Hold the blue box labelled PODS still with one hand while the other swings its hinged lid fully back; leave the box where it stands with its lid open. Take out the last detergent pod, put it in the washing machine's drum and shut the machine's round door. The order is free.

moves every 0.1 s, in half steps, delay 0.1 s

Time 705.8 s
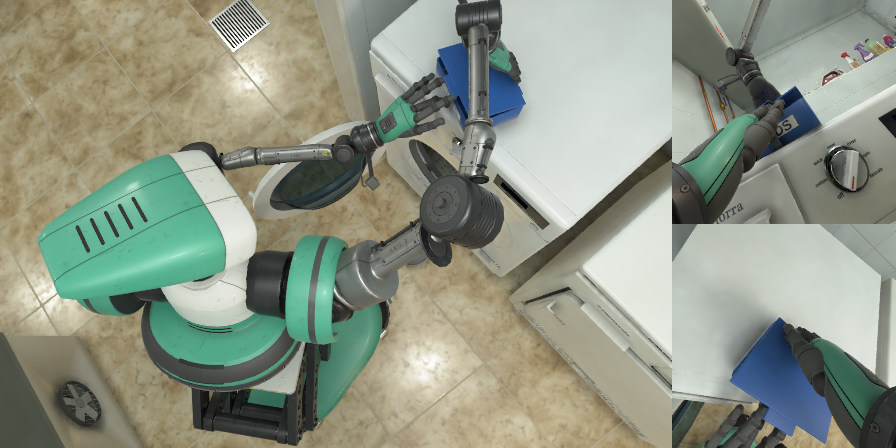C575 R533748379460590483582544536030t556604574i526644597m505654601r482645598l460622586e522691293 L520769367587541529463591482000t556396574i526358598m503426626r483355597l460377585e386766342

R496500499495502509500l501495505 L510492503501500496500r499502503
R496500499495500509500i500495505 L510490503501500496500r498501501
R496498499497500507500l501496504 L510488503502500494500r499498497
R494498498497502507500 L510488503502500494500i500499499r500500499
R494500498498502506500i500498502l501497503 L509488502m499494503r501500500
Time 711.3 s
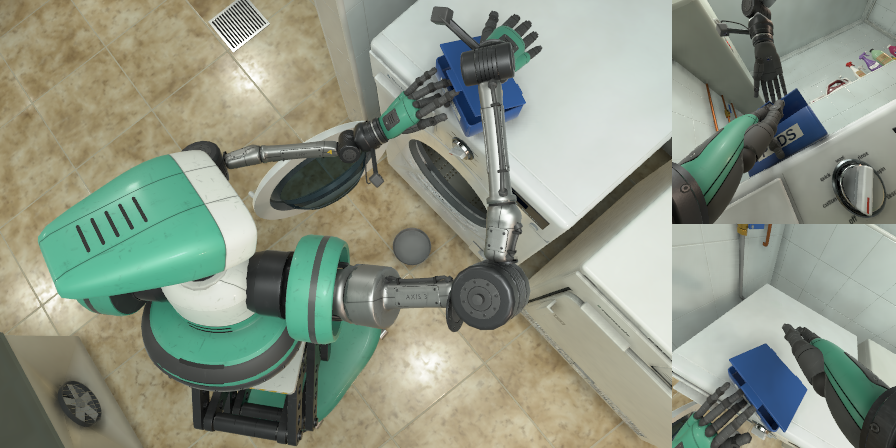C575 R536722371477596514570507571031t559601576i526642599m505653602r482645598l460624585e531699265 L522764368589534529469594486000t556396574i527358599m504444624r487388620l460377585e389764341

Rt489418545i496472520m499466519r504472520l507489511 Lr501513504
Rt443409534m499468513r504476516l509487513 Lr502514504
Rt447438516i498485507m500481506r503477511l508486512
Rt461466501m500488502r502487505l505491507 Lr502515504
Rt486487497l503494504 Lr501516504
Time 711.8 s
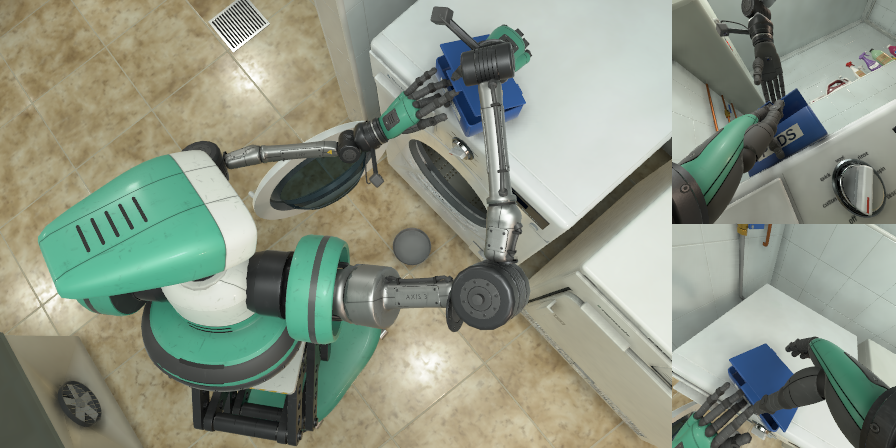C575 R536722371477596514570507571096t526496625i521609623m504611625r487612620l470608599e531699265 L522764368589534529469594486000t556396574i527358599m504444624r487388620l460377585e389764341

Rt493495498
Rr500499501 Lr501516504
R503500500501500498500
R506496502504498498500t499499500l500499501
R512492504508498496500e502502491 Lr500516504
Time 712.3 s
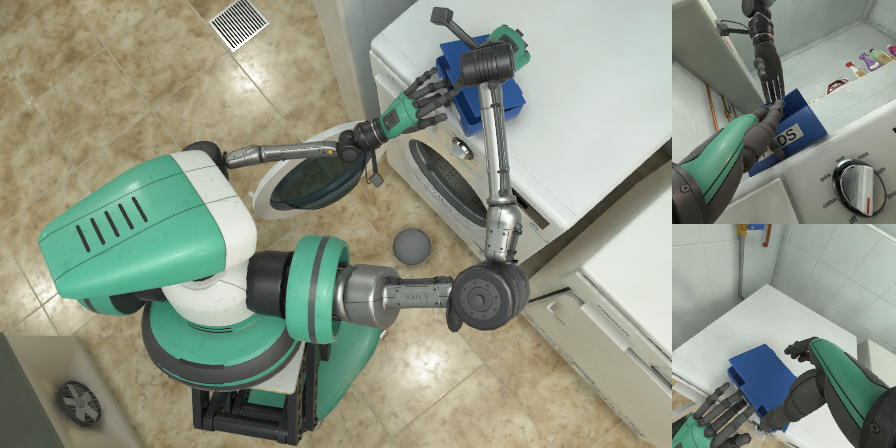C575 R537722370478596514570506571096t515488623i521605624m504607625r488607622l472604602e531700264 L522764368589534529469594486000t556396574i527358599m504444624r487388620l460377585e389764341

R518488507514498496500l499500500e501502486
R519484508518498494500l500501500e501506480
R524482509522496492500e502512478
R527476511527494488500e503516474 Lr501515504
R530468511531492487500e504518470
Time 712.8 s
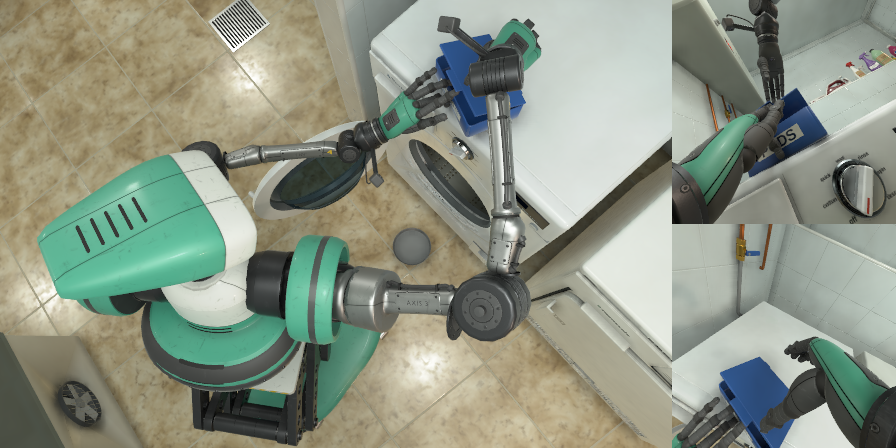C575 R541718373482594528568491573096t515487623i521605624m504607625r488607622l472604602e532701261 L522764368589534529469594486000t556396574i527358599m504444624r487389620l460377585e389764341

R528466510532492485500e504520470 Lr501514504
R525464510537490483500e504524470
R521460512539488480500e505530468 Lr502514504
R515456510542486480500
R508452506542484480500
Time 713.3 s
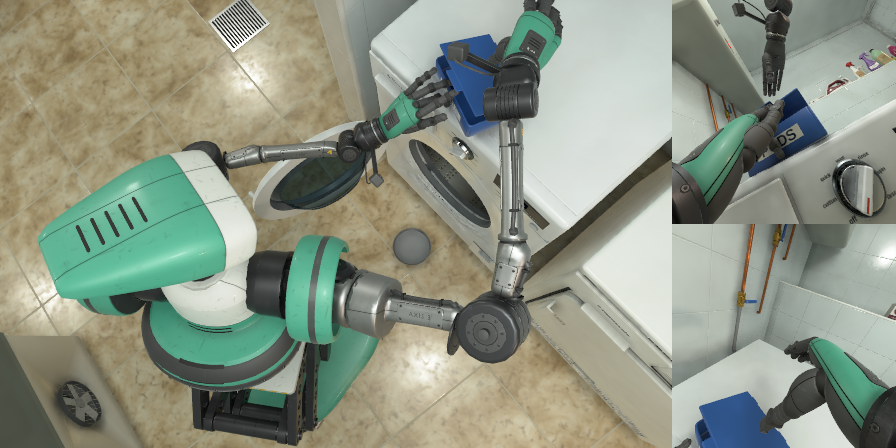C575 R548707376493583556557457570096t515487623i521605624m504607625r488607622l472605602e533707253 L522764368589534529469594486000t556396574i527358599m504444624r487388620l460377585e389764341

R502454504544484477500e504534475
R511460496542488470500e496522466 Lr501514504
R526480480537494466500e483502453 Lr500515504
R534502461530496465500e472486439
R528518446525492466500e466484437
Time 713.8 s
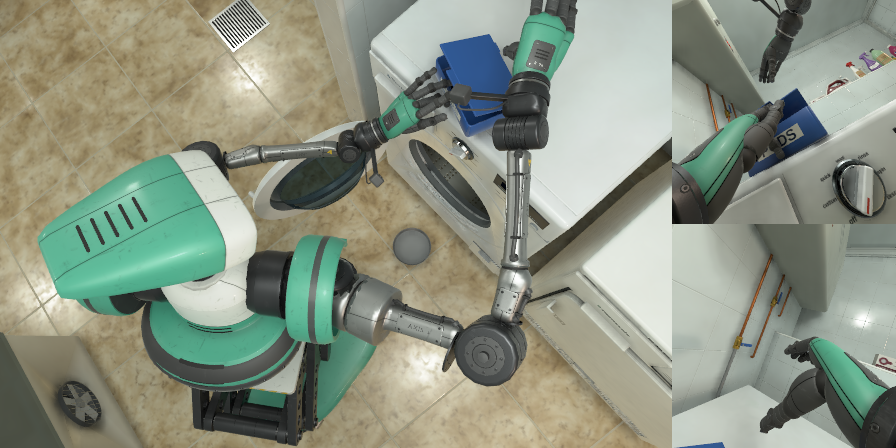C575 R552697375504558581534423553096t515488623i521605624m504607625r488607622l472605602e532713244 L522764368589534529469594486000t556396574i527358599m504444624r487388620l460377585e389764341

R516528436519486469500e463486437
R502542430514480476500e461490440
R496546425511478480500e458492444
R484556423507476485500e457494448 Lr501515504
R477556423503476490500e459496452
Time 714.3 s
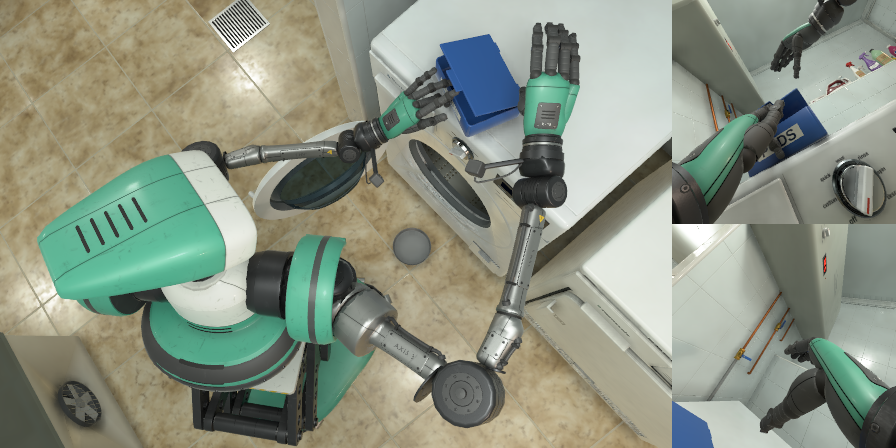C575 R554706357504543590507410543096t515487623i521605624m504607625r488607622l472605602e523711228 L522764368589534529469594486000t556396574i527358599m504444624r487388620l460377585e389764341

R473554425501476493500e462498457 Lr501516504
R471552431500476497500e467500464
R472546439498480499500e471502472
R474538449499482502500e475502477
R480530461499486502500e480500484
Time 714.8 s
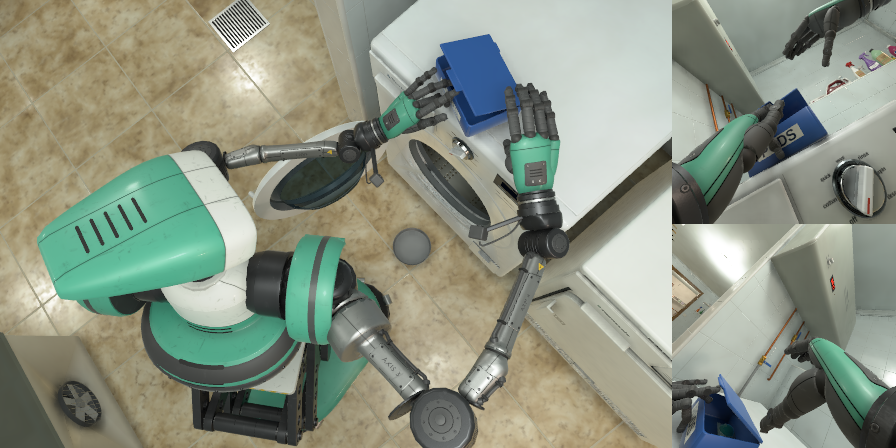C575 R546719339489542590494409541096t515487623i521605624m504607625r488607622l472605602e513712217 L522764368589534529469594486000t556396574i527358599m504444624r487389620l460377585e389764341

R486520473499490502500e487500490 Lr501515504
R493512487
R498504496
hold
R500500503500498500500
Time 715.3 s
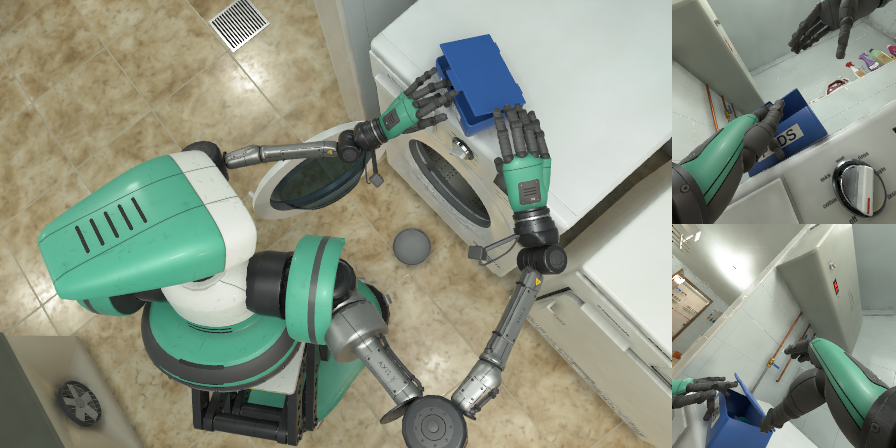C575 R543722334484542589492409541096t515488623i521605624m504607625r488607622l472605602e510713214 L522764368589534529469594486000t556396574i527358599m504444624r487389620l460377585e389764341

Lr502515504
R502502504t500503501i500492501m500496500r500496500l500498502
R498510512t500509501i500487501m500490500r500491500l500494504 L502510501
R495518522t500511501i500485501m500488500r500489500l501491505 Lr501515504
R492524529t500511500i500487500m500488500r500489500l501491504
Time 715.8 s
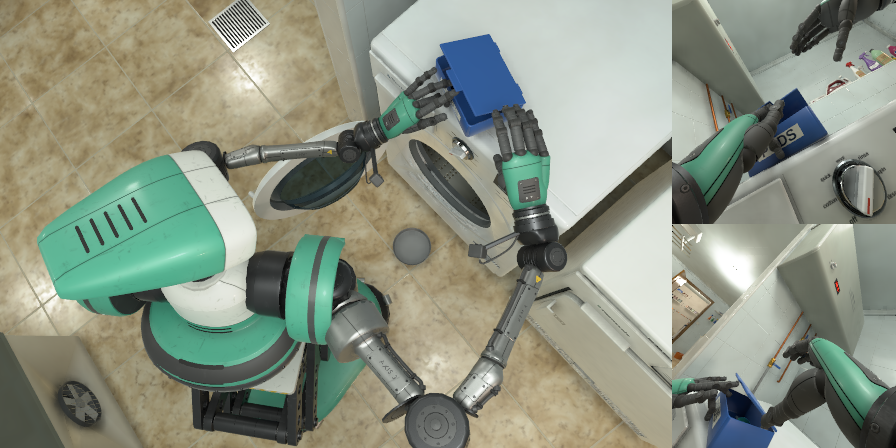C575 R543724335483542589492409541089t515493624i521595625m504600625r488601622l472601604e511713214 L522764368589534529469594486000t556396574i527358599m504444624r488389620l460377585e389764341

R492528532t500512500i500495500m500488500r500489500l501492503 L502508501r500514504
R492528532t500507500i500495500m500494500r500489500l500492503
R491528534t500506500i500498500m500495500r500496500l500493502 Lr499514504
R491528534t500505500i500497500m500499500r500497500l500496501
R491526534t500517500i500492500m500495500 Lr500514504
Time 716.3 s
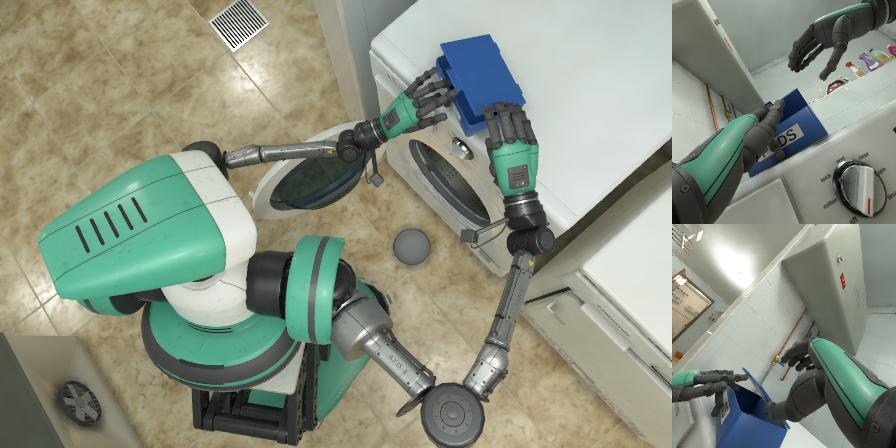C575 R540731344483542589492409541064t515507624i521585625m504587625r488587622l473587609e517717218 L522764368589534529469594486000t556396574i527358599m504444624r487389620l460377585e389764341

R489520532t500504500i500498500m500499500 L502508501
R489516532500498500500t500498500i500502500m500498500 Lr501514504
R489510530 Lr502514504
R490506528 L502508501r502513504
R492502527
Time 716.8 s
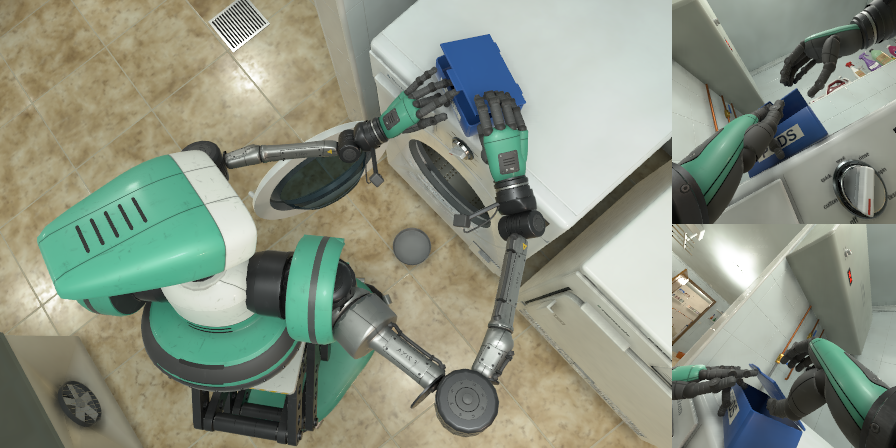C575 R537735352482542589492409541059t515510624i521584625m504585625r488585622l473587609e522721223 L522764368589534529469594486000t556396574i527358599m504445624r487389620l460377585e389764341

R493502525 Lr501512503
R491500524 Lr501511503
R491500524 Lr500510502
R491500524 L502506501r500509502
R494500521 Lr499509502
